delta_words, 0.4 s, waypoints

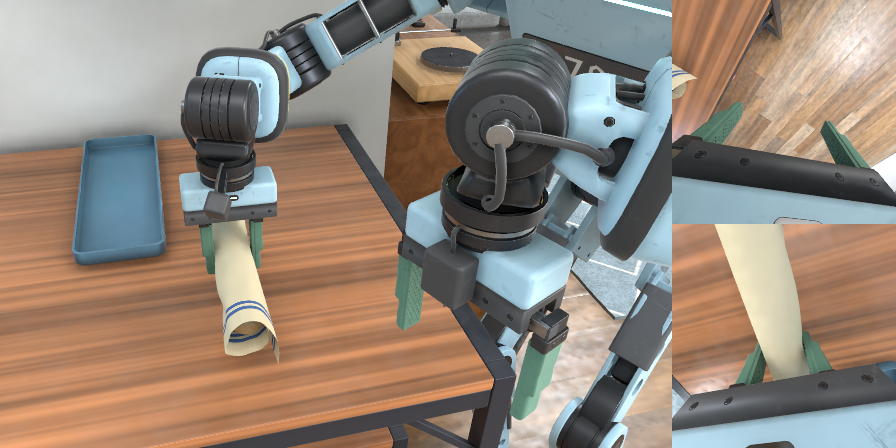R -118 499 670, 0 100 -1, -97 0 -25, 46. L 111 361 369, 0 100 0, 63 0 -78, 110. Base. Camera 572, 2 55 84, 100 -3 0

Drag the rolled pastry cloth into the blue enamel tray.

R left 44 up 25 away 51 tipaway 0 close 10 L right 0 B500500500
